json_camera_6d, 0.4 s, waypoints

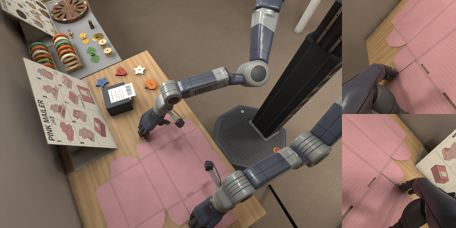R -63 67 893, 13 34 93, -85 52 -7, 96, tips 15 -12 123, 21 106 124, 5 112 124, -13 107 122, -28 104 102. L 126 347 728, 22 48 85, 84 -54 8, 96, tips 15 12 123, 21 -107 124, 4 -111 124, -13 -107 122, -28 -104 102. Base. Camera 832, -5 -48 -87
{"right": {"position": [-0.063, 0.067, 0.893], "rotation": [0.504, 0.785, -0.361, -0.854, 0.515, -0.072], "gripper": 0.096, "thumb": [0.015, -0.012, 0.123], "index": [0.021, 0.106, 0.124], "middle": [0.005, 0.112, 0.124], "ring": [-0.013, 0.107, 0.122], "little": [-0.028, 0.104, 0.102]}, "left": {"position": [0.126, 0.347, 0.728], "rotation": [-0.498, -0.696, 0.518, 0.838, -0.539, 0.083], "gripper": 0.096, "thumb": [0.015, 0.012, 0.123], "index": [0.021, -0.107, 0.124], "middle": [0.004, -0.111, 0.124], "ring": [-0.013, -0.107, 0.122], "little": [-0.028, -0.104, 0.102]}, "base": [0.000, 0.000, 0.000]}

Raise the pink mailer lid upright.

{"right": {"position": [-0.025, 0.030, 0.917], "rotation": [0.506, 0.783, -0.362, -0.849, 0.527, -0.048], "gripper": 0.096, "thumb": [0.015, -0.012, 0.123], "index": [0.021, 0.106, 0.124], "middle": [0.005, 0.101, 0.127], "ring": [-0.013, 0.107, 0.122], "little": [-0.028, 0.104, 0.102]}, "left": {"position": [0.164, 0.310, 0.753], "rotation": [-0.496, -0.699, 0.514, 0.834, -0.548, 0.059], "gripper": 0.096, "thumb": [0.015, 0.012, 0.123], "index": [0.021, -0.106, 0.124], "middle": [0.005, -0.102, 0.126], "ring": [-0.013, -0.107, 0.122], "little": [-0.028, -0.104, 0.102]}, "base": [0.000, 0.000, 0.000]}
